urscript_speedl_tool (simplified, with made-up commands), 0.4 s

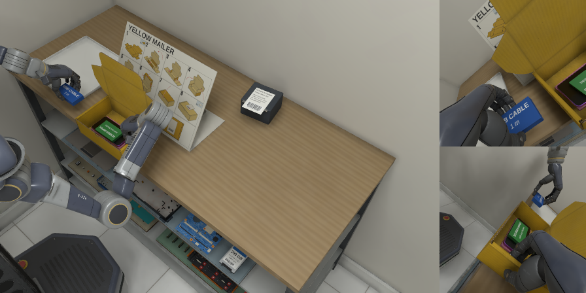R -288 1090 897, -4 100 3, -82 -5 57, 4, tips 15 33 124, 21 53 125, 4 52 125, -13 51 121, -28 88 110. L -538 1039 1090, 1 100 1, -66 1 -75, 44, tips 16 -17 124, 21 -76 125, 4 -76 125, -12 -76 121, -27 -73 109. Base. Camera 2011, 0 78 63, 100 0 0

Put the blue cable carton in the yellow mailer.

right: speedl(in_tool([0.000, -0.001, 0.000, 0.00, 0.00, 0.00]), a=5)
right: rq_move(255)
right: set_thumb([0.000, 0.000, 0.000])
right: set_index([0.001, -0.002, 0.000])
right: set_middle([0.000, 0.000, 0.000])
right: set_ring([0.000, 0.000, 0.000])
right: set_little([0.000, 0.000, 0.000])
left: speedl(in_tool([0.244, 0.002, -0.007, -0.01, 0.00, -0.05]), a=5)
left: rq_move(177)
left: set_thumb([-0.003, -0.001, 0.000])
left: set_index([0.000, 0.000, 0.000])
left: set_middle([0.000, 0.000, 0.000])
left: set_ring([0.000, 0.000, 0.000])
left: set_little([0.000, 0.000, 0.000])
set_base([0.000, 0.000, 0.000])
